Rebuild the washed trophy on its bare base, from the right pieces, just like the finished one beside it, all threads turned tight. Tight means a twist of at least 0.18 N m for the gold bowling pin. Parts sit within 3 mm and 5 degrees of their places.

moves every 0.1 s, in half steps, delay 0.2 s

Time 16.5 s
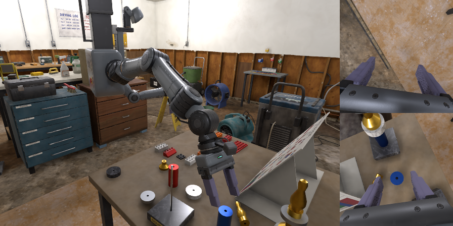C520 R542598357527587458416500446064e488517454 L513650684501600500468500405094e430605649

R505556496
R505552496
R503546495
R503538495
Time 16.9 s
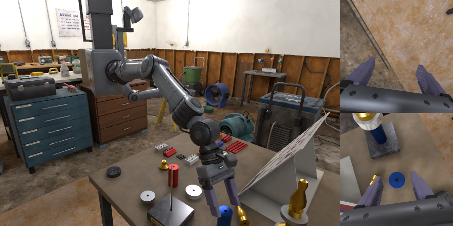C520 R543608356526587458416500446064e488526451 L513650684501600500468500405094e430605649

R501524498
R500508500
hold
R500500500500500500460
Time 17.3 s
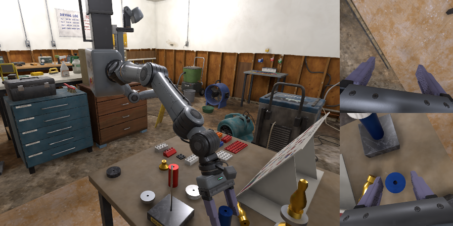C520 R543614356526587458416500446064e487530450 L513650684501600500468500405094e430605649

R500500500500500500460
R500500500500500500460
hold
R500500500500500500460
R500502500500500500460
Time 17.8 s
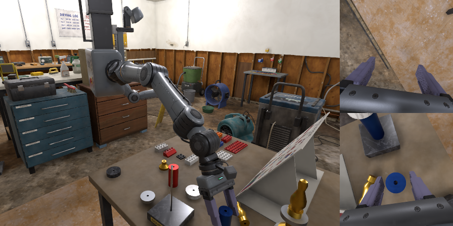C520 R543614356527587458416500446044e487530450 L513650684501600500468500405094e430605649

hold
hold
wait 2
R496480507
R489452515
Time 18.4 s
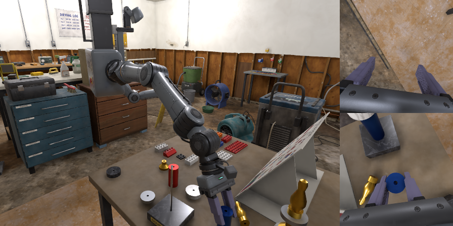C520 R544613355527587458416500446037e487530450 L513650684501600500468500405094e430605649

R481426526500498500500
R466416536
R456412542e512398553
R451414541
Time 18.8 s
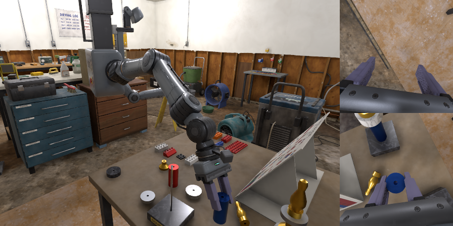C520 R539599361527586458416500446037e490512457 L513650684501600500469500405094e430605649

R449416540
R446418538
R443420536500498500500
R436422532e481438545
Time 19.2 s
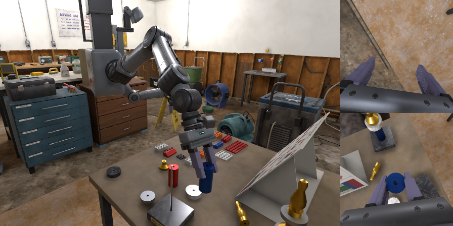C520 R528581370527586458416500446037e489493468 L513650684501600500468500405094e430605649

R430428527502498501500e478448538
R426438520
R435458514
R448476510
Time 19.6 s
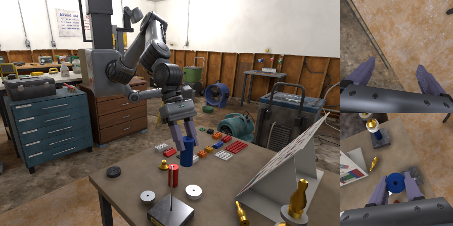C520 R513565376528586458416500445037e484481477 L513650684501600500468500405094e430605649

R472490505
hold
hold
hold
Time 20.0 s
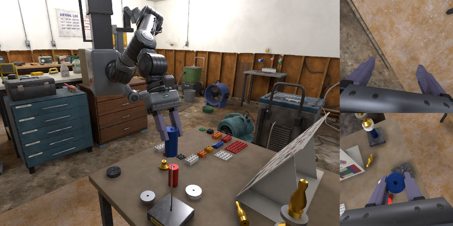C520 R505562377528587459417500445037e482478478 L513650684501600500468500405094e430605649

R502504476500498500500
R503506454
R503512454
R502516469
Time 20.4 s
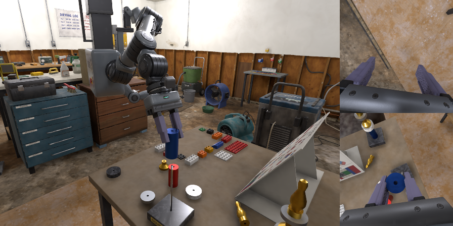C520 R506563372528587459417500444037e480480474 L513650684501600500468500405094e430605649

R501520487
R500522496
R498522499
R498520499
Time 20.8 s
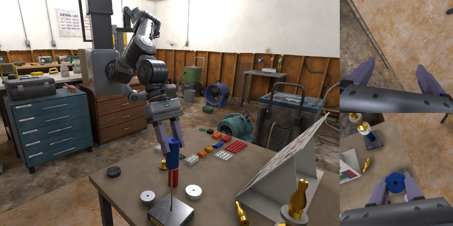C520 R506567368528587459417500444037e480483469 L513650684501600500468500405094e430605649

R500512500
hold
hold
hold
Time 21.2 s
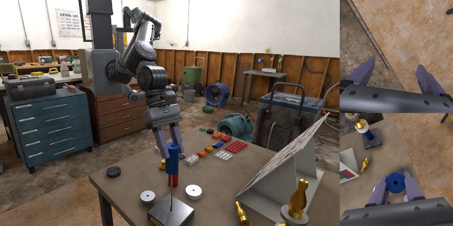C520 R506570368528587459417500444037e480484468 L513650684501600500468500405094e430605649

R502516501
R502532501
R500540500e516520493
R498540499e514520492
R500540500
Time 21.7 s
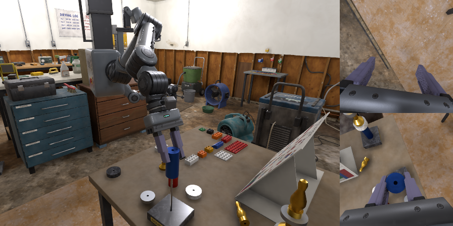C520 R506575368528587459417500444037e482487467 L513650684501600500468500405094e430605649

R500540500
R500540500
R500540500
R500540500
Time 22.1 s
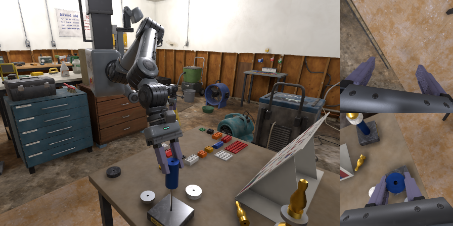C520 R506584368528587459417500444037e483491465 L513650684501600500468500405094e430605649

R500540500
R500540500
R500540500
R500540500
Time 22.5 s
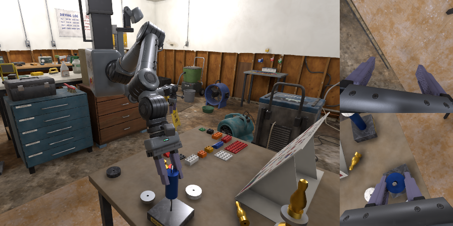C520 R506593368528587459417500444037e484495462 L513650684501600500468500405094e430605649

R500538500
R500538500
R500536500
R500530500
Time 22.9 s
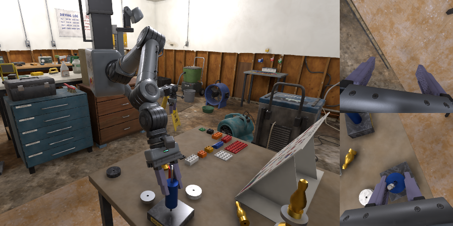C520 R506602368528587459417500444037e484499459 L513650684501600500468500405094e430605649

R500520500500500500521
R500510500e507510499
hold
hold
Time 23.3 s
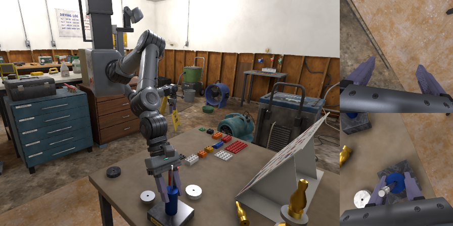C520 R506606368528587459417500444038e485502458 L513650684501600500468500405094e430605649

hold
hold
hold
hold
R497476505500504500500
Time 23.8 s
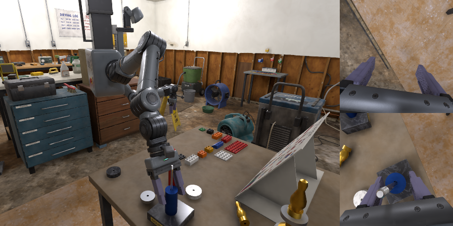C520 R506607368528587459417500444058e485502458 L513650684501600500468500405094e430605649

R495454513502510501500
R497454521503522502500
R501468531506532501526
R507476536508536502500
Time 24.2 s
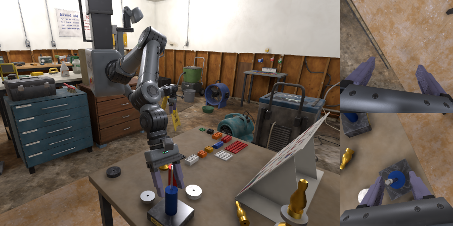C520 R505600370524587458413500452058e486496463 L513650684501600500468500405094e430605649

R510478538508538502500 L500500500
R517476539506538501500
R523476541504538500500
R529478542503538502500e523484545
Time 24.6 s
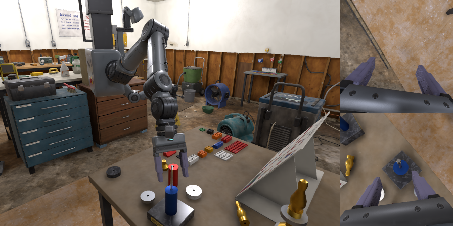C520 R508594380510590457402502482084e488489471 L513650684501600500468500405094e430605649

R534478542502538504500
R536482541501538503500
R539488541499540502500
R543504538499540502500
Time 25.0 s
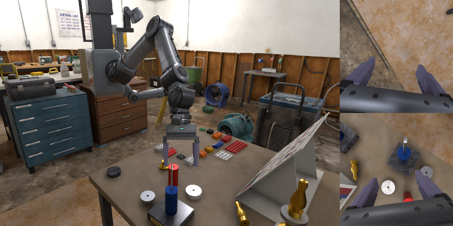C520 R515590388497590457400501507084e493486480 L513650684501600500468500405094e430605649

R545522535497536501500
R536556525497532501500
R526584515497526501500e538562485
R513584505497516501500
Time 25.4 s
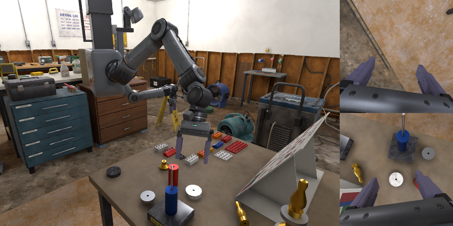C520 R524595395485590458406500535084e499491482 L513650684501600500468500405094e430605649

R505562499
R502534497500502500500
hold
hold
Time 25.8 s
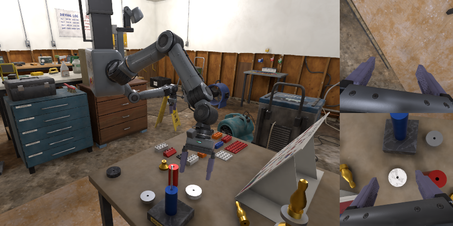C520 R526609396481589459409500542084e503501479 L513650684501600500468500405094e430605649

hold
R500522500
R501544498
R498552496
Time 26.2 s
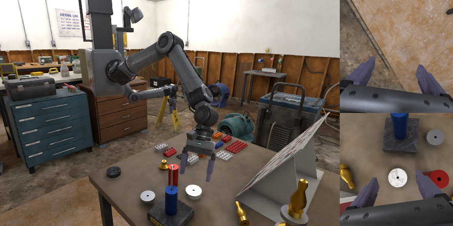C520 R526611396481589459409500542084e504502478 L513650684501600500468500405094e430605649

R500548496
R500544496
R499538497
R498522499
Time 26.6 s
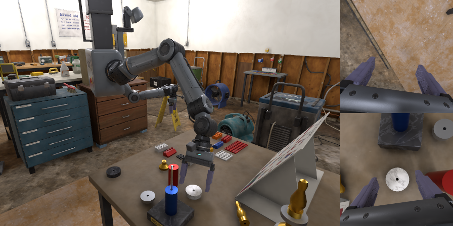C520 R526622394481589459409500542084e505510474 L513650684501600500468500405094e430605649

hold
hold
R501500498500500500460
R500500500500500500460
R498500499500500500460
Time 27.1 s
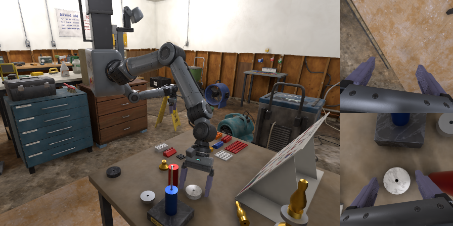C520 R526624394481589459409500542084e505512473 L513650684501600500468500405094e430605649

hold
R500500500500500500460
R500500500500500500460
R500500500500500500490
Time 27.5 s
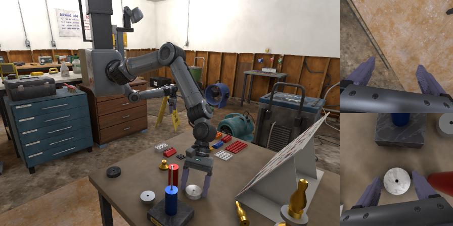C520 R526624394481589459409500542057e505512473 L513650684501600500468500405094e430605649

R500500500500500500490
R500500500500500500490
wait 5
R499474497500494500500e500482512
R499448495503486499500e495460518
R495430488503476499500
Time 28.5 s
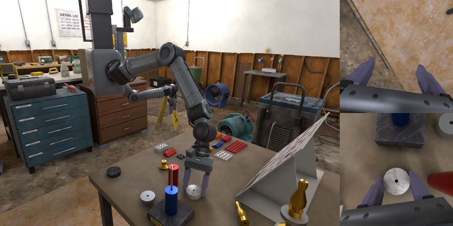C520 R525622394482589459408500540057e505510474 L513650684501600500468500405094e430605649

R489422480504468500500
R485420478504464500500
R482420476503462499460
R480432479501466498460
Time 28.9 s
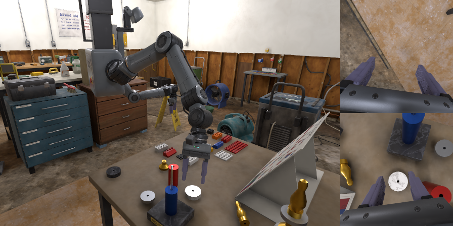C520 R523606390492590458402500519047e500498477 L513650684501600500468500405094e430605649

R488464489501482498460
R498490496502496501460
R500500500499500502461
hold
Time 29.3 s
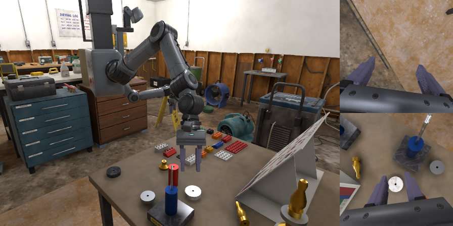C520 R521597388499591458400500503025e496492478 L513650684501600500468500405094e430605649

hold
R512510507500508500540
R525522512500518500540
R530528517500526500540
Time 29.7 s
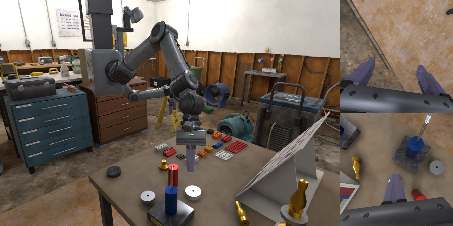C520 R522597388498591458400500505000e497492478 L513650684501600500468500405094e430605649

R524530518497532501540
R514530520497534501540
R504528521497534501540
R496526516497528501540
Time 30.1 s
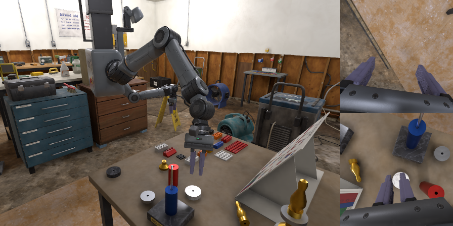C520 R527604392488590458404500528033e501498478 L513650684501600500468500405094e430605649

R493522512497518501537
R494514506497510501500
hold
hold
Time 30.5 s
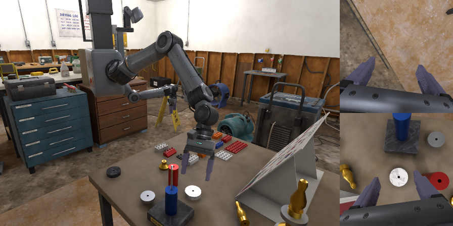C520 R526609395481589459410500543084e503501478 L513650684501600500468500405094e430605649

hold
R498524499
R497546498
R493554496e510536487
R498550496e510536490
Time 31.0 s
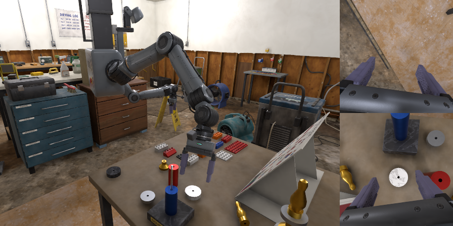C520 R526612395481589459409500542084e503504476 L513650684501600500468500405094e430605649

R500546496e507534488
R500538496e502528488
R499522497e499514493
R498508499e501504498
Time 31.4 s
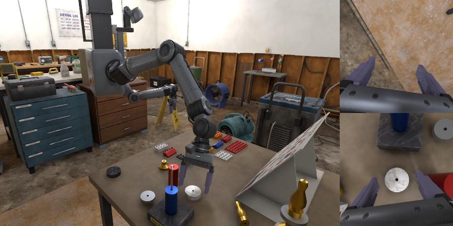C520 R525623394481589459409500542084e505512474 L513650684501600500468500405094e430605649

hold
R502498501500500500460
R500500500500500500460
R500500500500500500460
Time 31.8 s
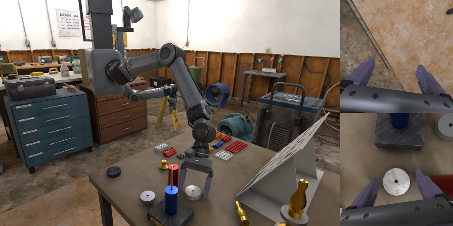C520 R525625393481589459409500542084e505512473 L513650684501600500468500405094e430605649

hold
R500498500500500500460
R500500500500500500460
R500500500500500500490
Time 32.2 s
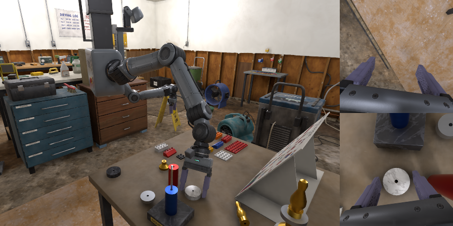C520 R525624393481589459409500542058e505512473 L513650684501600500468500405094e430605649

R500500500500500500490
R500500500500500500490
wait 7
R501474498501494498500
R500448496503486499500
R499432490504476500500
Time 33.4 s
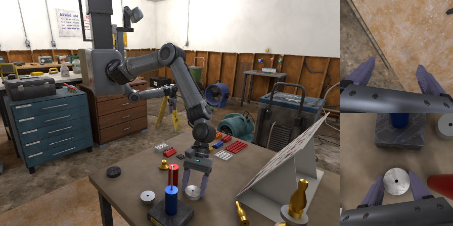C520 R525623393482589459409500541056e505510474 L513650684501600500468500405094e430605649

R495424485504466500500
R489420482503462499500e478444518
R484422479503462499500e478448518
R479422476501462498500e474452513
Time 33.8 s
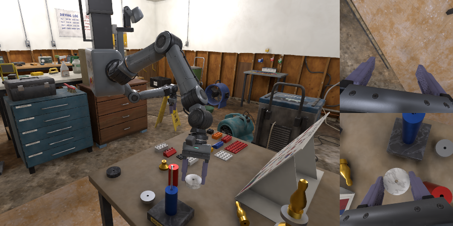C520 R523604390493590458401500515056e500498477 L513650684501600500468500405094e430605649

R477420475500462500500
R473422475500462500500
R469424473498462499500
R465428469496462500500
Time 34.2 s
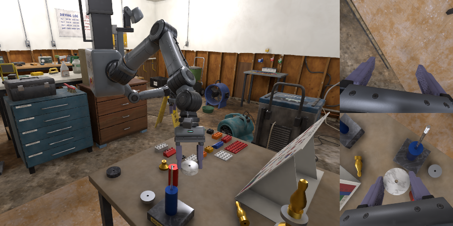C520 R518587385507591458401500486056e494488479 L513650684501600500468500405094e430605649

R465434469496464500500
R467448472497472498500
R474464476498480499500
R486484488497488501500
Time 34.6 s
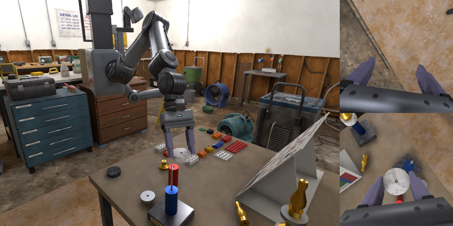C520 R510574379517589458407500462056e486481477 L513650684501600500468500405094e430605649

hold
hold
hold
R493500480
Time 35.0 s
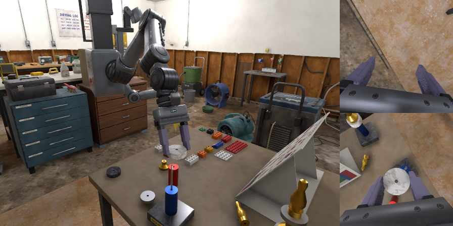C520 R509573378519589458409500459056e484481477 L513650684501600500469500405094e430605649

R487502463e493518468
R485504457e492522466
R487506463e490518469
R491512479e494514478
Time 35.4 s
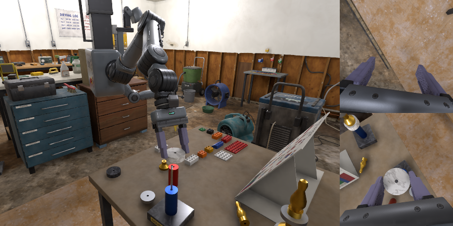C520 R507574371518589458409500459056e483484472 L513650684501600500468500405094e430605649

R495518493500500500500e501512487
R499520497
R500518500
R500518500
